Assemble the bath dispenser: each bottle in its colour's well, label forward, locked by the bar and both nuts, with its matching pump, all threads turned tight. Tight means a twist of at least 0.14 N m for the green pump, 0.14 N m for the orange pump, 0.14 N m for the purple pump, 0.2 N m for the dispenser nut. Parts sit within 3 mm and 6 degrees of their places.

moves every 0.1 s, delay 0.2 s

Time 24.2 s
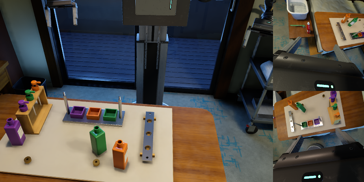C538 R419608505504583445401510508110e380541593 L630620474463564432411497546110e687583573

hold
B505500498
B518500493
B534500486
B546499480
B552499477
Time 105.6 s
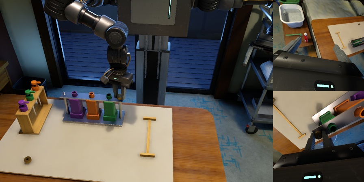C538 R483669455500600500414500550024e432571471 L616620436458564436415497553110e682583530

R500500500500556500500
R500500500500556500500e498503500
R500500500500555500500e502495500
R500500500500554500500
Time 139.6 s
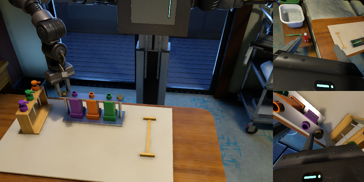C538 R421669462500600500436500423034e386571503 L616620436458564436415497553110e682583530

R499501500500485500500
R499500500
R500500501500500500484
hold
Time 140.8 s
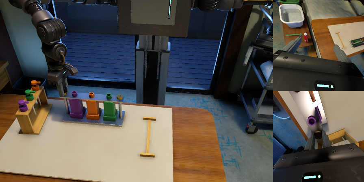C538 R421669462500600500473500404024e386572503 L616620436458564436415497553110e682584530

R500500501500558500500
R500500501500559500500
R500500501500558500500e498504501
R500500501500558500500
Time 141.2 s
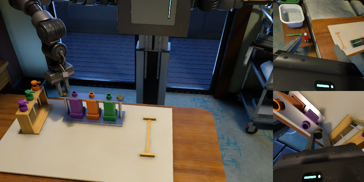C538 R421669462500600500418500442024e385574503 L616620436458564436415497553110e682584530

R500500501500559500500
R500500501500559500500
R500500501500558500500e499504501
R499500501500559500500
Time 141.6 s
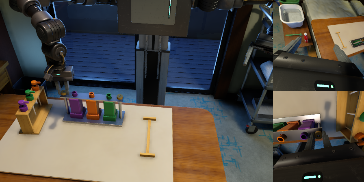C538 R421669462500600500402500518024e384576504 L616620436458564436415497553110e682583530

R499500501500559500500
R499500501500559500500e501495500
R499500501500559500500
R499500501500559501500
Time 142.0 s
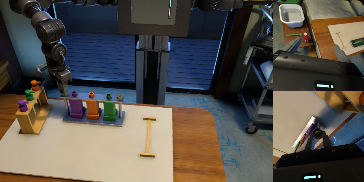C538 R421669462500600500436500577024e384578504 L617620436458564436415497553110e682583530

R499500501500558500500e500502500
R499500501500558500500
R499500501500559500500
R499500501500558500500e501496500
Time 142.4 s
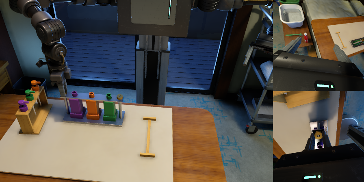C538 R421669461500600500521500598024e384577504 L616620436458564436415497553110e682583530

R499500501500559500500
R499500501500559500500
R499500501500559500500e500502500
R499500502500559500500
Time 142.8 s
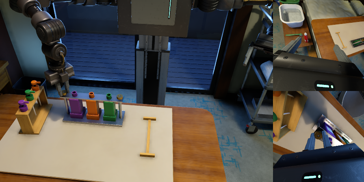C538 R421669461500600500579500561024e384576504 L617620436458564436415497553110e682584530

R499500502500559500500
R499500502500555500510
R500500502500537500500
hold
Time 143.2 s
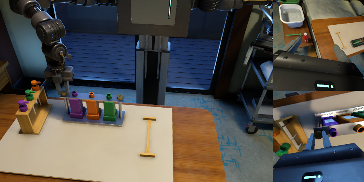C538 R421669461500600500597500477024e383579504 L616620436458564436415497553110e682584530

hold
R500500499500496500500
R500500499500478500500
R500500500500457500500e503493498
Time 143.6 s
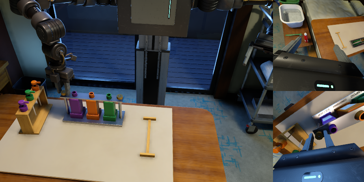C538 R421669462500600500594500465034e383579504 L616620436458564436415497553110e682584530

R500499500500444500500
R500499500500442500500
R500500500500442500500
R500500500500441500500
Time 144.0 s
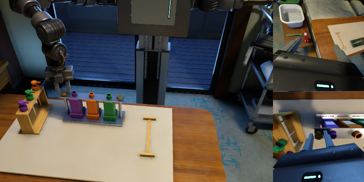C538 R421669462500600500595500530034e384577504 L616620436458564436415497553110e682584530

R500500500500441500500e502494498
R500500500500441500500
R500500500500442501500
R500500500500442500500e502494499
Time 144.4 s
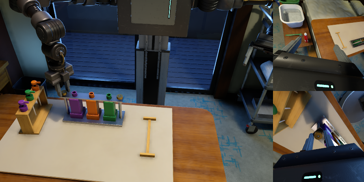C538 R421669462500600500553500585034e384576504 L616620436458564436415497553110e682584530

R500499500500442500500
R499500500500442500500
R500500500500442500500e502493499
R500500500500442500500
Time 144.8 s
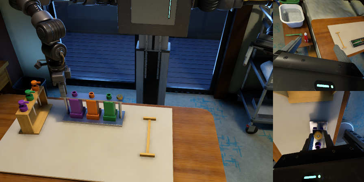C538 R421669462500600500466500594034e385574503 L616620436458564436415497553110e682583530

R500499501500441500500
R500499500500442500500
R500500500500442500500
R500501500500442500500e499502500
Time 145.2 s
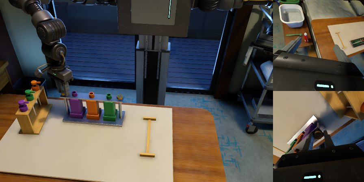C538 R421669462500600500409500541034e386571503 L616620436458564436415497553110e682584530

R500500500500442500500
R499500500500442500500
R500500500500442500500
R500500500500441500500
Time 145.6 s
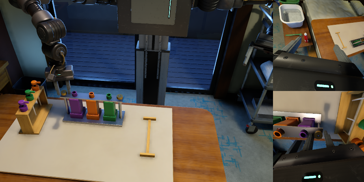C538 R421669462500600500404500474034e386572503 L616620436458564436415497553110e682583530

R500499500500441500500e499502501
R500500500500445500500
R500500501500463500500
hold
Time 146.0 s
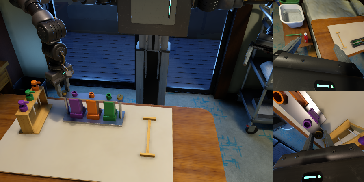C538 R421669462500600500451500413034e386571503 L616620436458564436415497553110e682583530

hold
R500500500500500500484
hold
hold
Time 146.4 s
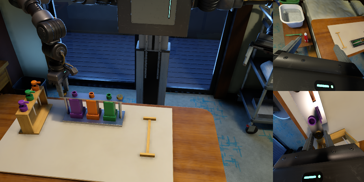C538 R421669462500600500472500404034e386571503 L616620436458564436415497553110e682583530

hold
hold
hold
R500500501501500500492
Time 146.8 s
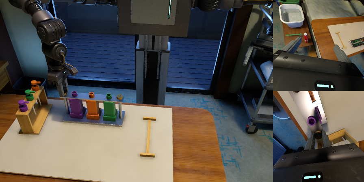C538 R421669462500600500473500404024e386571503 L616620436458564436415497553110e682583530

hold
hold
hold
hold
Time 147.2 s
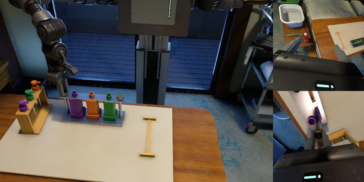C538 R421669462500600500473500404024e386571503 L616620436458564436415497553110e682583530

R500500501500521500500
R500500501500542500500
R500500501500554500500
R500500501500556499500e499504501
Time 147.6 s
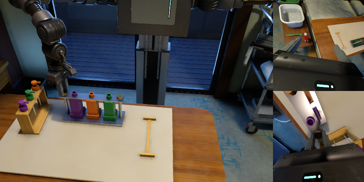C538 R421669462500600500449500414024e385572503 L616620436458564436415497553110e682583530

R500500501500556499500
R500500501500556499500
R500500501500556499500
R500500501500556499500e499503501
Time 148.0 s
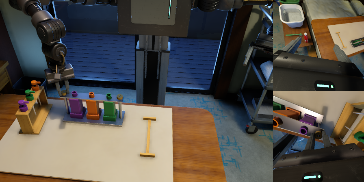C538 R421669462500600500404500473024e385574503 L616620436458564436415497553110e682584530

R500500501500556499500
R500500501500556500500
R500500501500556499500
R500500501500556499500
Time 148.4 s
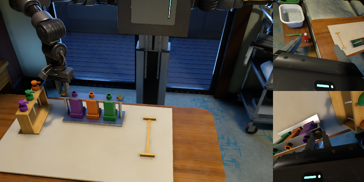C538 R421669462500600500412500547024e384576504 L616620436458564436415497553110e682583530

R499500501500556500500e497504502
R499500501500556500500e500500500
R499500501499556500500e501494500
R499500501499556500500
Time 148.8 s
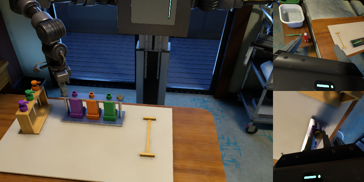C538 R421669462500600500469500595024e384578504 L616620436458564436415497553110e682583530

R499500501499556500500
R499500501499554499500e500501501
R499500501499544499500
R499500501500535500500
